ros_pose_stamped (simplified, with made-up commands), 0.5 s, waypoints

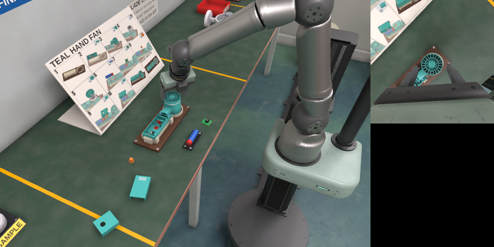R 120 -468 103, -22 -29 -93, -78 62 -1, 74. Base. Camera 880 -61 775, -65 -31 -69, -43 90 0
pose: {position: {x: 0.1198, y: -0.4679, z: 0.1030}, orientation: {x: 0.427, y: -0.886, z: 0.084, w: 0.163}}
gripper: {position: 0.0736}
base: {forward: 0.0000, left: 0.0000, turn_left: 0.000}

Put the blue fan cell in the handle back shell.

pose: {position: {x: 0.1590, y: -0.4099, z: 0.0910}, orientation: {x: 0.223, y: -0.975, z: -0.002, w: -0.016}}
gripper: {position: 0.0416}
base: {forward: -0.0001, left: 0.0000, turn_left: 0.000}
